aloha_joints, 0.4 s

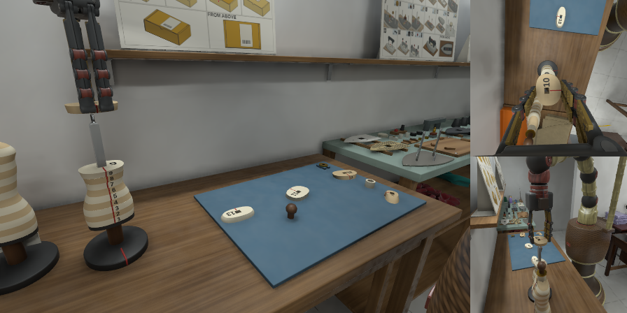R joints -36 32 15 60 0 73 -58, 616 427 309, 0 0 -100, -100 -7 0, 55. Torso joints 180. Camera 148 473 355, 76 -55 -34, -58 -81 1
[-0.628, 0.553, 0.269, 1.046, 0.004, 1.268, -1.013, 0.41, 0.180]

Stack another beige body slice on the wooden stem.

[-0.630, 0.562, 0.283, 1.053, 0.004, 1.236, -1.012, 0.38, 0.180]
